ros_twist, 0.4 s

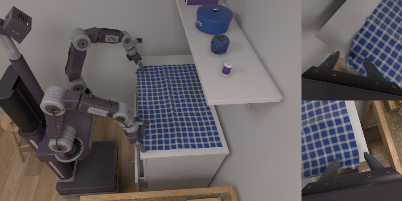R 450 -205 900, 33 -2 -95, -4 -100 0, 80. L 448 372 900, 30 14 -94, 43 -90 0, 80. Camera 454 -729 1842, 4 64 -76, 100 -6 0

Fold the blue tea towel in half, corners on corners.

right_twist: {linear: {x: -0.036, y: -0.001, z: 0.131}, angular: {x: 0.00, y: 0.00, z: 0.00}}
right_gripper: {position: 0.080}
left_twist: {linear: {x: -0.036, y: -0.001, z: 0.133}, angular: {x: 0.01, y: 0.00, z: 0.00}}
left_gripper: {position: 0.080}
